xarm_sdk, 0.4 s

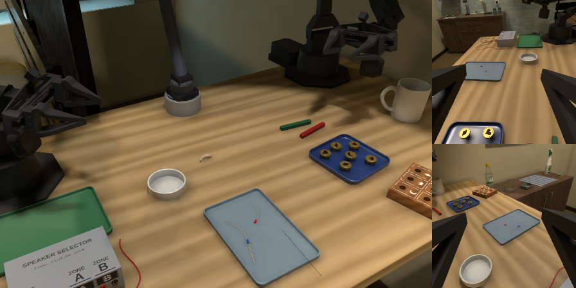R 259 -331 229, 67 73 -14, 74 -67 2, 66. L 330 210 222, 10 -98 -17, -99 -7 -15, 66. Camera 850 -485 570, -67 47 -58, 58 82 0
right.set_servo_cartesian([258.6, -330.7, 228.6, 171.7, -82.0, 55.8])
right.set_gripper_position(850)
left.set_servo_cartesian([329.8, 210.5, 222.2, -138.9, -76.8, -126.2])
left.set_gripper_position(850)

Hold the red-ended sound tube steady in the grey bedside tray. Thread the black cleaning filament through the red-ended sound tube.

right.set_servo_cartesian([262.7, -329.7, 225.1, 159.4, -81.3, 68.8])
right.set_gripper_position(572)
left.set_servo_cartesian([331.0, 207.5, 219.6, -142.5, -76.4, -122.1])
left.set_gripper_position(525)
